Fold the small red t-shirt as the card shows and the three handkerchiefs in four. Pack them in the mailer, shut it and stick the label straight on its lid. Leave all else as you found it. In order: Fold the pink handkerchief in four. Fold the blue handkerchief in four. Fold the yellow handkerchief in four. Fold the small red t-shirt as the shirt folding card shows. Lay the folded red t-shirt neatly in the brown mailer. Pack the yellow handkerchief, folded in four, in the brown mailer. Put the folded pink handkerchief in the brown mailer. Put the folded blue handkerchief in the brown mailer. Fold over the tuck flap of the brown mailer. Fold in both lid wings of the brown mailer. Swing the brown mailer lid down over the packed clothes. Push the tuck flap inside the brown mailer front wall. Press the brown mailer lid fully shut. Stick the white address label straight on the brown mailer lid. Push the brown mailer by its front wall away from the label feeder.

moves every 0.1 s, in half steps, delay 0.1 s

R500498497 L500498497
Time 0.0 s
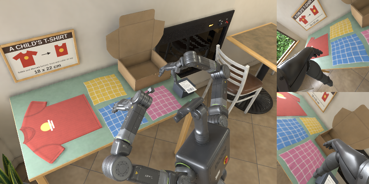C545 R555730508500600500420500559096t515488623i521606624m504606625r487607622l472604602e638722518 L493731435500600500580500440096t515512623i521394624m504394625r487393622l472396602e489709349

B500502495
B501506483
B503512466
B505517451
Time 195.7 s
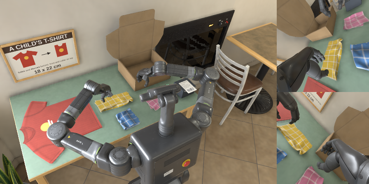C545 R518746516497600505430495571041t515519624i521575625m504575625r487575622l472577609e615714496 L458762493498600505457504410037t515479625i521427626m504427626r487426622l472425610e417728399

R541470517495498497500t500499500i500501500 L503492513494524500500
R539472514495498497500t500499500i500501500m500501500l500501500 L503494513494522500500l500499500e515494527
R535476512m500501500 L502494511496518498500e514492525
R530478511497498497500 L501494510496516498500
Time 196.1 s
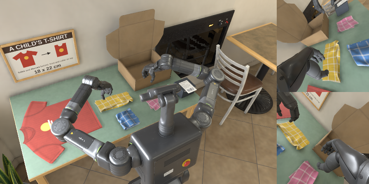C545 R527741520499600501429498570043t515518624i521576625m504576625r487576622l472578609e621713493 L459760496500600501443501418038t514480625i521426626m504426626r487426622l472424610e420727405

R518486506
hold
hold
hold
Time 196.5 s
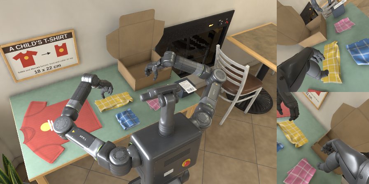C545 R529739521500600500428500570043t515518624i521576625m504576625r487576622l472578609e622713493 L459760497500600500439500420038t514480625i521426626m504426626r487426622l472424610e421727406

hold
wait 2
R497498497
hold
hold
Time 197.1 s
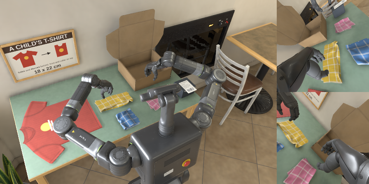C545 R529739521500600500428500570043t515518624i521576625m504576625r487576622l472578609e621713493 L459760497500600500440500420038t514480625i521426626m504426626r487426622l472424610e421727406

R500498497
L500498497500502500500
L507502505500506500500
L517506514500510500500
L524512519500514500500
L527516522500518500500
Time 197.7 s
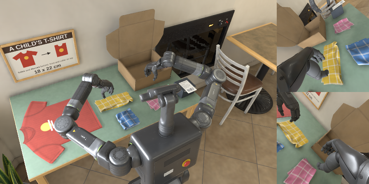C545 R529739521500600500428500570043t515518624i521576625m504576625r487576622l472578609e621713493 L461761499500600500435500424038t514480625i521426626m504426626r487426622l472424610e423728410

L527522522500522500500
L524528522501522502500
L523534520501524502500
L523538517500524500500
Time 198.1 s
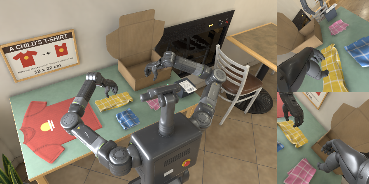C545 R529739521500600500428500570043t515518624i521576625m504576625r487576622l472578609e621713493 L467767504499600500424500435038t514480625i521426626m504426626r487426622l472424610e430732418

L517540514502522499500
L511540509502520499500
L507544505500512500500
L505542503500506500500
